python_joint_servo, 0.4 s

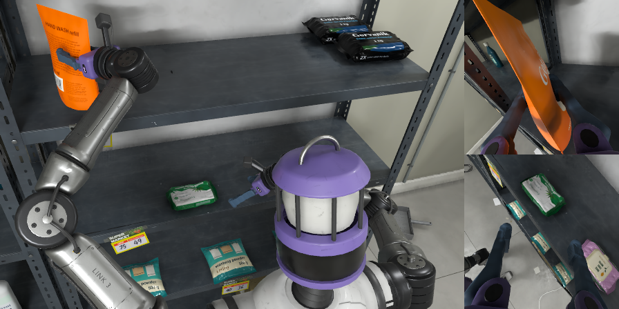R joints 68 27 -53 116 -122 88 32, 502 -36 127, 49 43 -76, 66 -75 0, 100. L joints 142 35 -103 77 -132 87 63, 599 368 567, 79 60 -13, 60 -80 -1, 23. Torso joints 266. Camera -294 299 975, 73 -27 -63, -30 -95 5
right.servo_j([1.181, 0.470, -0.932, 2.025, -2.138, 1.529, 0.564])
right.gripper.move(0.100)
left.servo_j([2.482, 0.613, -1.806, 1.346, -2.298, 1.520, 1.102])
left.gripper.move(0.023)
torso.move(0.266)

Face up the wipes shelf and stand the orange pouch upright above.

right.servo_j([1.180, 0.472, -0.932, 2.030, -2.138, 1.529, 0.565])
left.servo_j([2.377, 0.510, -1.829, 1.172, -2.343, 1.408, 1.132])
left.gripper.move(0.018)
torso.move(0.267)
